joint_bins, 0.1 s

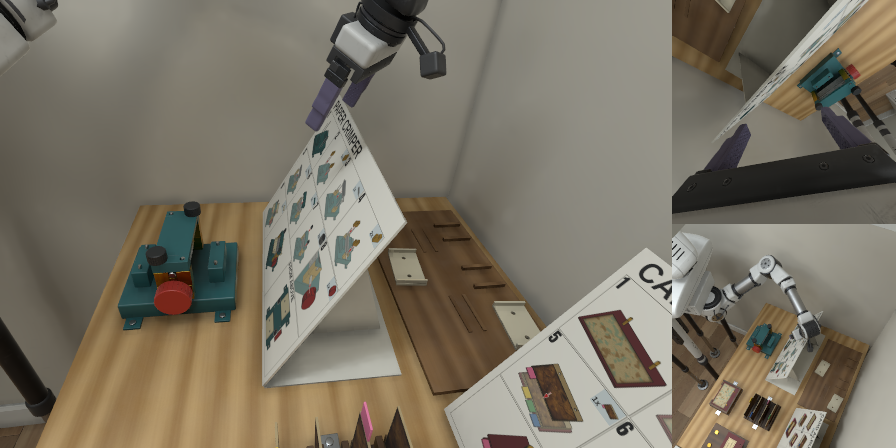R joints -40 119 94 96 63 110 -2, 690 -11 303, -25 37 -90, -78 -63 -4, 99. Torso joints 675. Base. Camera 459 -506 480, 37 74 -57, 91 -40 7

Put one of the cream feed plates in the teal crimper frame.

131 124 130 105 129 126 129 230 128 128 128 128
